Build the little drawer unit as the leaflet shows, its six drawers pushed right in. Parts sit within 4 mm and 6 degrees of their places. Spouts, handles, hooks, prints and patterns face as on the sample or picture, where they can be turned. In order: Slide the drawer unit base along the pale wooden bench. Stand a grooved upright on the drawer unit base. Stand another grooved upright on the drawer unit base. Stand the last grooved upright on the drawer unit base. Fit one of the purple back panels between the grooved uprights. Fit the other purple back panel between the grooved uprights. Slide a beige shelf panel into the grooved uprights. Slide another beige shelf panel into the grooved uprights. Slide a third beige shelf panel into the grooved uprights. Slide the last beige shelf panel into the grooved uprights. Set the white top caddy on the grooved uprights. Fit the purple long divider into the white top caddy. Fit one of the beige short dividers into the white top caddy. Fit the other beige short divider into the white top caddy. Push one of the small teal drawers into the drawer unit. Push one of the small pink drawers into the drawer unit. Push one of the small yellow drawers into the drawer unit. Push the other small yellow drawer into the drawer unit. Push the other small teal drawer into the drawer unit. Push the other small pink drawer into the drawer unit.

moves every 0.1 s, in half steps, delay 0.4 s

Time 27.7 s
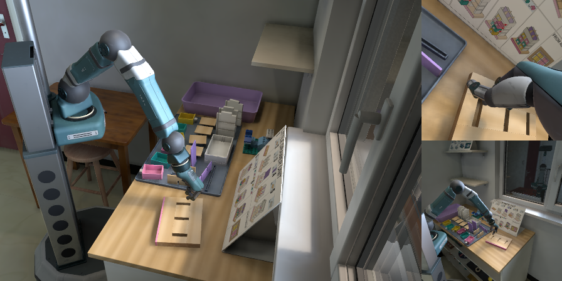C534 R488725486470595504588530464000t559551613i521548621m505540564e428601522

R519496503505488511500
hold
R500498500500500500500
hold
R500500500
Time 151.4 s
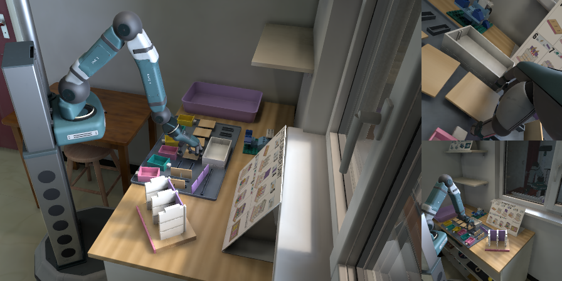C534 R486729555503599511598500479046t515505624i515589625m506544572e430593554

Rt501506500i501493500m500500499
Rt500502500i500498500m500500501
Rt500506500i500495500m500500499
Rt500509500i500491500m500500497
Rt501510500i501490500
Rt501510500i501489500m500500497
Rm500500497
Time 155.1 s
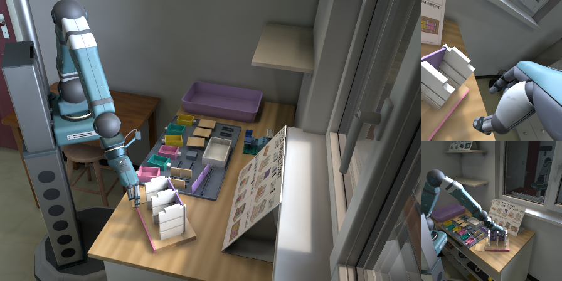C534 R445695451505600504546501411035t515512624i515582625m506544570e393579527

hold
Rt500498500i500502500
R502496510501498502500t500491500i500510500
R506494526502494504500
R514486555502486506500
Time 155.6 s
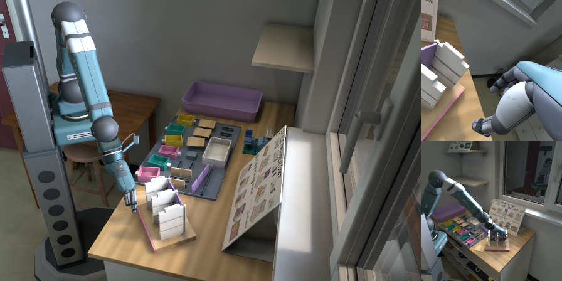C534 R444696449505600503545501411038t515510624i515583626m506544574e393580524

R519478583506480508500
R522478601506474510500
R525484607507472512500
R521492589506476510500
R517496562505482507500
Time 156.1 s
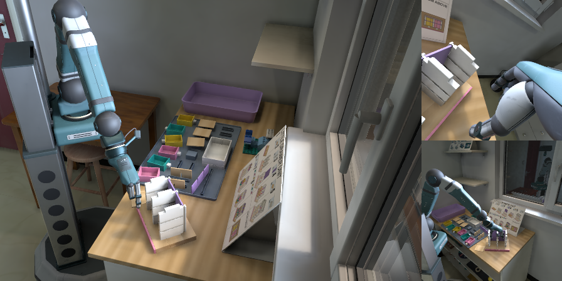C534 R446694458501600505551503414051t515502624i515592626m506544574e393578528

R512498534
hold
hold
hold
hold
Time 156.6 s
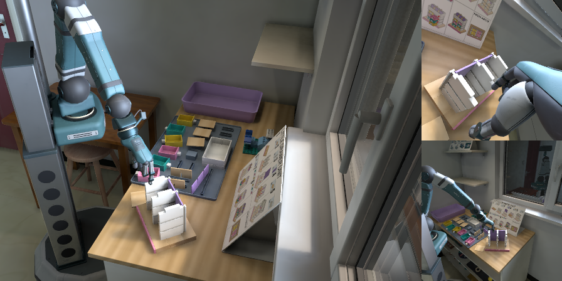C534 R449691479492599508567512427051t515501624i515593626m506544574e389574540

hold
R500498500
R500488500e500488500
R500470500e500470500
R500456500e500458500
R500452500e498456501
R500458500e500458500
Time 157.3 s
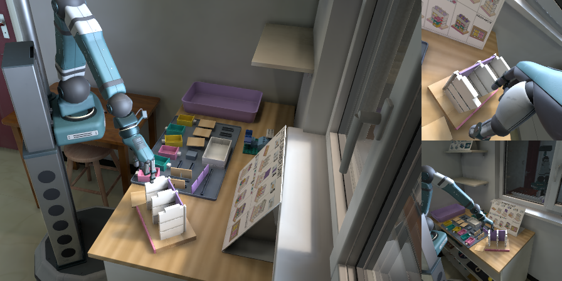C534 R450691480492599509567512427051t515501624i515593626m506544574e389574540

R500470500e505464496
R500486500e505480496
hold
hold
hold
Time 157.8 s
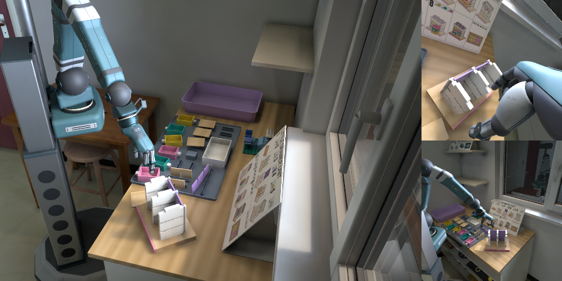C534 R450680480492599509567512427051t515501624i515593626m506544574e389564541

hold
hold
Rt516509502i501509498m500500505
Rt545533495i504521494m498510532
Rt556559478i508539482m497553551
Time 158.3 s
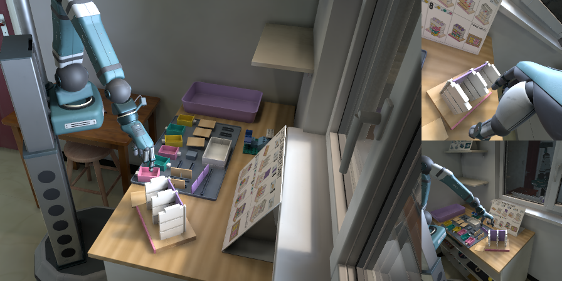C534 R450678480492599509567512427051t515501624i515593626m506544574e389561540

Rt537576459i509536479m498597528
Rt500572455i508525482m500597493
hold
Rt484519489i502506494m501511492
Rt493503501i497492507m500492506
Rt495488509i491463524m499457520
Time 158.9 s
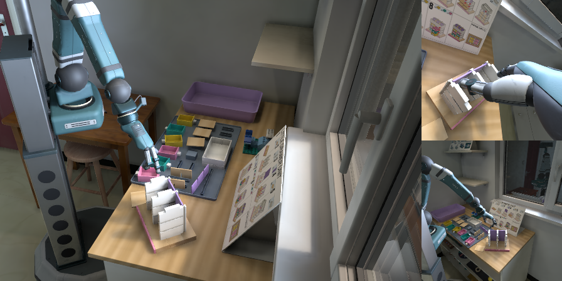C534 R450678480492599509567512427041t575556605i522629610m503595627e389561540

Rt488474512i491430527m500415501
Rt477461507i496420514m502410465
Rt468456497i499446501m503443454
Rt477469493i500476497
Ri500494499
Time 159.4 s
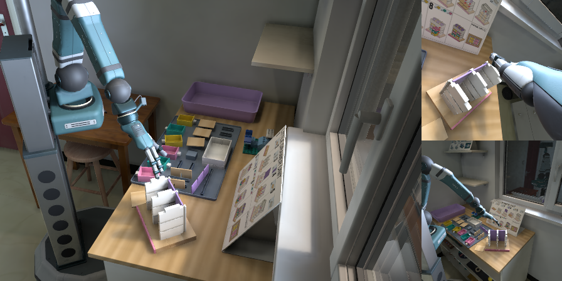C534 R450678480492599509567512427018t559598580i522629611m504634617e389561540

Rt495494497i500497499m500499494
R500502500500498500500i500498499m500500495
R500512506t498498499i500497499m500500496
R500528515500498500500
R498554527500496500500
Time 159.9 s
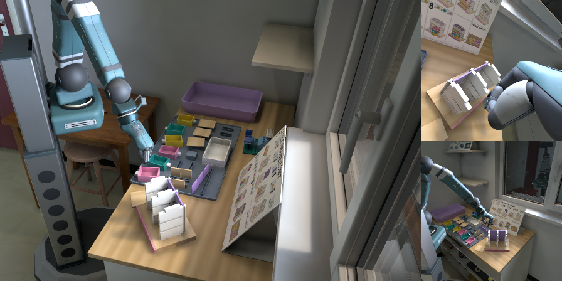C534 R450678480492599509567512427000t525548582i517553626m506544580e389561540

R496580538497492499500t499500499
R496600549497490499500
R499608555499490498500
R498612557499490498500
R498612557499488498500
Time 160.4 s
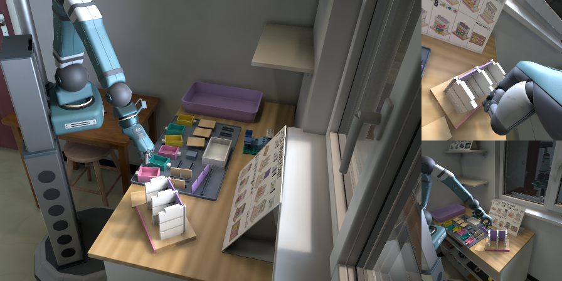C534 R450685483492599509568512428000t522544581i517547624m506543575e392562538

R498602553499488498500
R498590546499490498500
R499566533499492498500
R500540522
R502516510
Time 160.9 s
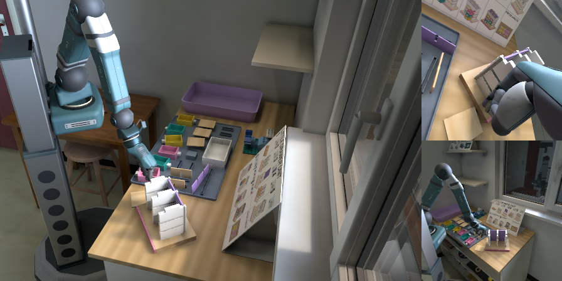C534 R449713496492599506575510435000t521544580i517547624m506543575e410573525

R500504504
R501500502
hold
R500500500
R499504498506512498500
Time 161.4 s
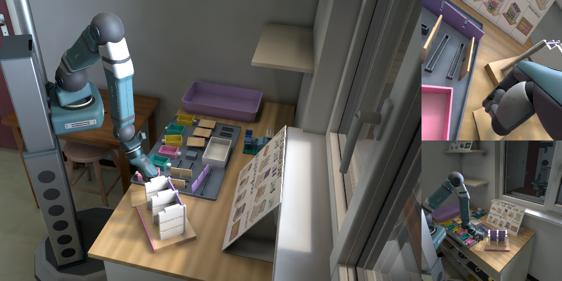C534 R448728504492600505579509439000t521544580i517547624m506543575e423585519

R499508498513526495500
R499510498523540493500
R498514496527552491500
R498516496528554490500
R498516496525548492500
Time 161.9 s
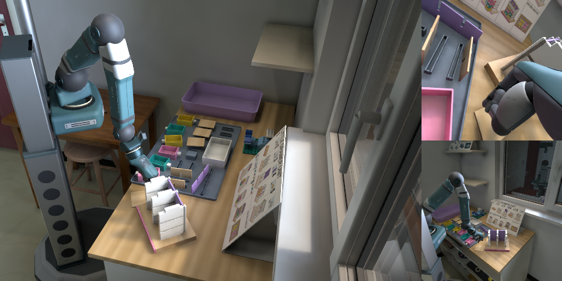C534 R449729504494599509575510435000t521544580i517547624m506543575e423586519

R497514499516530496500
R497512499507516497500
R495508498507516497500
R492504497512524497500
R484502498514532498500
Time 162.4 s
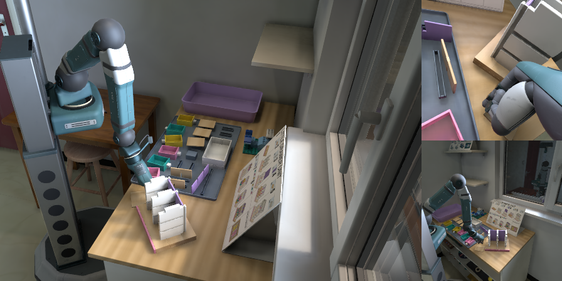C534 R449733504510595530543523413000t521544580i517547624m506543575e424589516

R480500498516536498500
R473500498516538498500
R471500497514538498500
R470500495514540498500
R472500494514540498500
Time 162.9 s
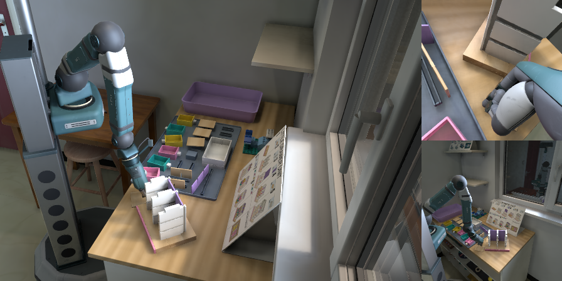C534 R447734504520591536524531408000t521544580i517547624m506543575e424590514

R472500494514540498500
R470500495514540498500
R469500493513542499500
R473500492513540499500
R474502489513538499500
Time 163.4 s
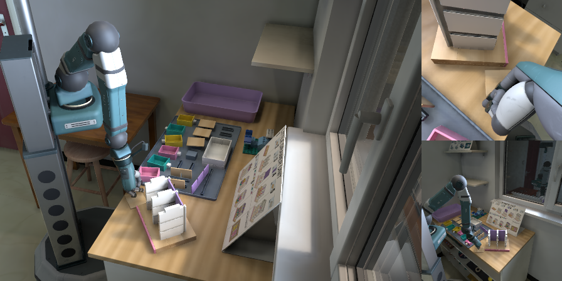C534 R440734504536585538491544411000t521544580i517547624m506543575e420589511

R475502491511534500500
R476500490509530501500
R479500491509524501500
R487500495505514502500
hold
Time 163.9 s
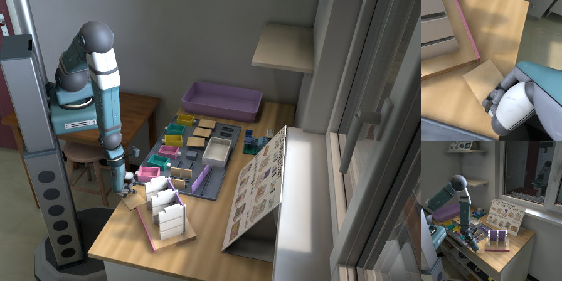C534 R434734502550580532461554426000t521544580i517546624m506543575e417589508

R499500498500500500500
hold
R502498499
R509496501500496500500
R519496503497490499500
R527498502496486500500
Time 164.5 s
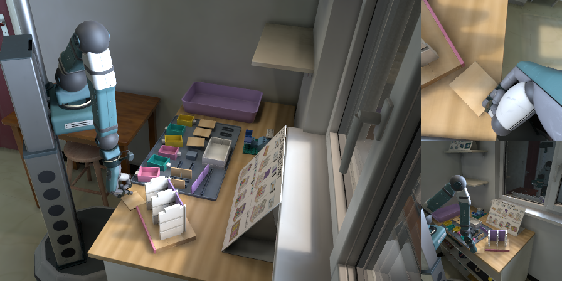C534 R431734500554579529450557435000t521544580i517546624m506543575e414588507

R533498501496482500500
R536500503496482500500
R532502504497484499500
R523506503497488499500
R512510502
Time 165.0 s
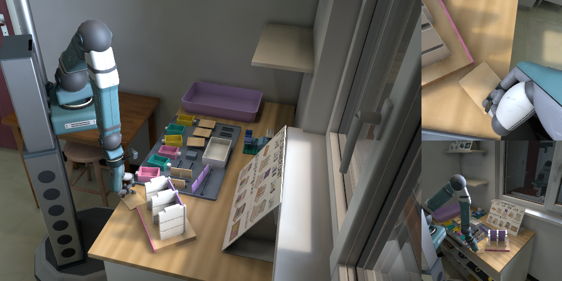C534 R435733500552580531456556430000t521544580i517546624m506543575e416588508

R503510503
R501508502
hold
R503504501
hold
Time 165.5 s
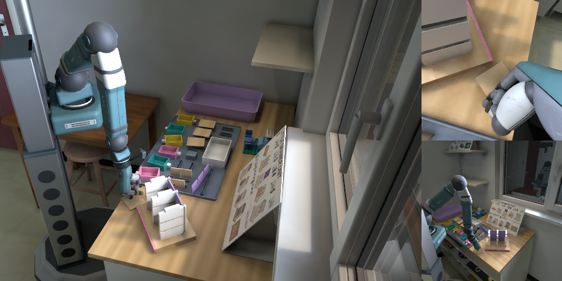C534 R441735501549580535464555425000t521544580i517546624m506543575e419589510

hold
Rm500502501
Ri500503501
Rm500502502
R503502503500498500500i499504501
R503502503496492500500
R506500504490484498500m500502502
R506500504485474495500i499504501
R505500502481468495500
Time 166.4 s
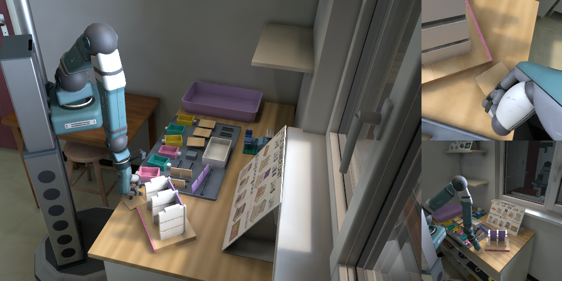C534 R440735501548580535464555424000t521544580i518546624m506543573e419590509

R503498503479468496500i499503501
R501498502480472498500m500499499
R495500498487484499500i499504501
R486502493496498500500
R481502491499506498500
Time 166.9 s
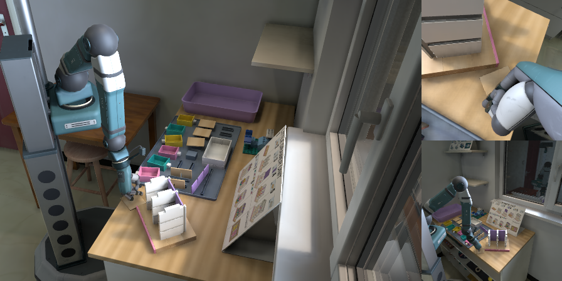C534 R440735500543583534482545413000t521544580i517546624m506545575e420591509

R478502489500508500500
R476502488500508500500
R475502487500508500500
R477500486500508500500
R477500486500510500500i499506502
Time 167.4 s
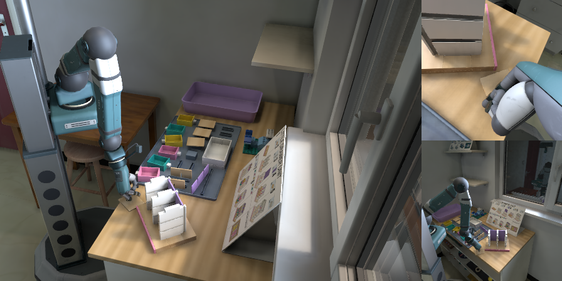C534 R438735499542585531489538408000t521544580i518546624m506544574e419592507

R479500487500508500500
R482502488500506500500i499506502
R488502492500504500500i499506502
Ri499507502
hold
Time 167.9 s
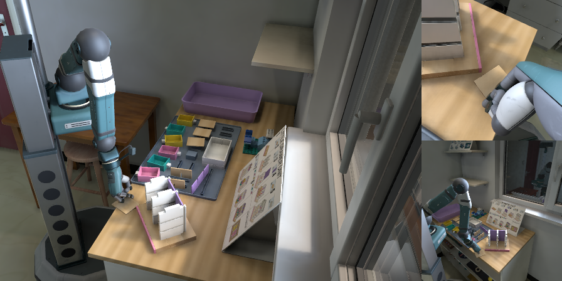C534 R432735496544585527482538409000t521544580i517546624m506544574e415593503

hold
R492502492500502500500i499507502
R488502486501506502500i499508502
R484502483501508502500i498508502
R482502482500508500500
R481502480500508500500i498509502
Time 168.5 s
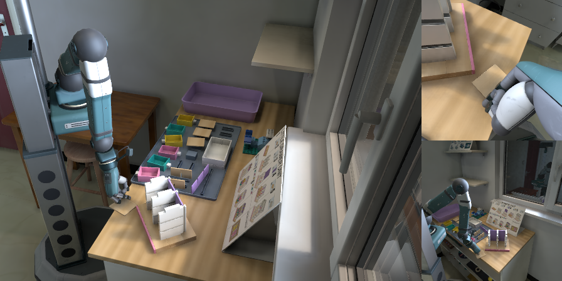C534 R430735494545585526480538410000t521544580i517547624m506544574e413592502

R481502480500508500500
R483502481500508500500
R486502482500506500500i498510503
R491502489500504500500
hold
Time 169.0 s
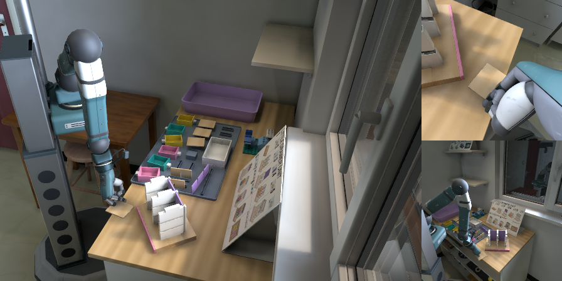C534 R426735490546585524474538411000t521544580i517546624m506544574e409592500

hold
R496502495500502500500
R492502490i498510502
R491502489500504500500
R490504487500504500500
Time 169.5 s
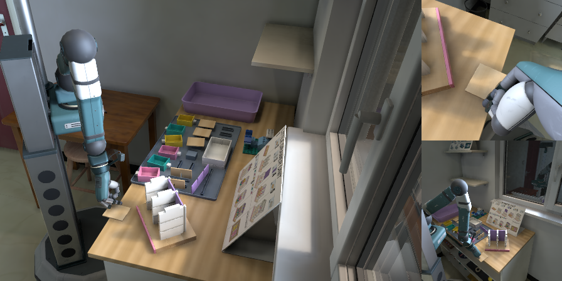C534 R423735487547585521470539413000t521544580i517547624m506544574e407592498

R490504487500504500500i498510502
R490502487500504500500
R490502487500504500500
R491502489500504500500i498511503
R494502492i498512503
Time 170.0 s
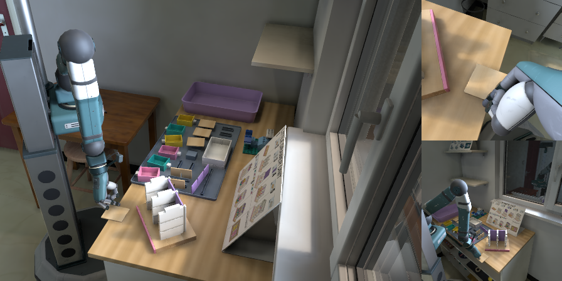C534 R422735485548585520468538413000t521544580i517547624m506544574e405592497

R498502496500502500500i498511502
hold
R499504498
hold
R501500502
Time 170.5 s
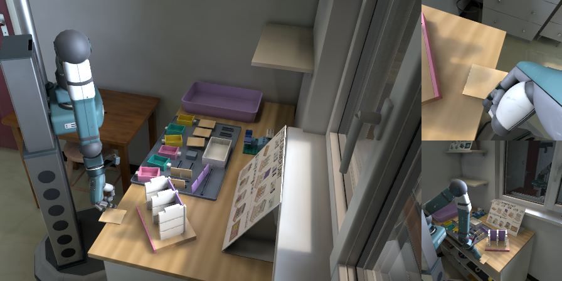C534 R419735483548586519465538415000t521544580i517548625m506544574e403592496

R502494506500498500500
R502482506
R502468504i499506501
R501464502i500497499
R500468500i501495499
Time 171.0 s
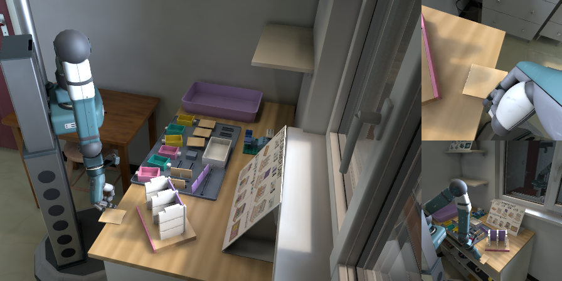C534 R419735483549585518465539415000t521544580i517549625m506544574e403592496

R499480498
Ri500499500
hold
hold
Rt500500502i500503501
